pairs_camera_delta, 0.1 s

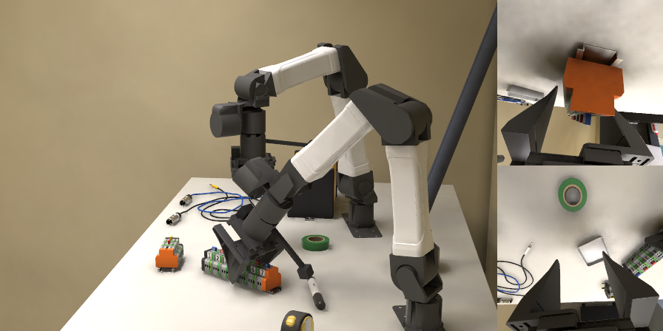R 54 67 1869, 1 98 21, 4 21 -98, 75. L -4 219 1682, -46 65 60, -68 18 -71, 75. Camera 630, -1 -97 -24

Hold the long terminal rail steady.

L: position x=-1 y=+0 z=+0 rotation rx=+0.0 ry=+0.0 rz=+0.1 grip=-38
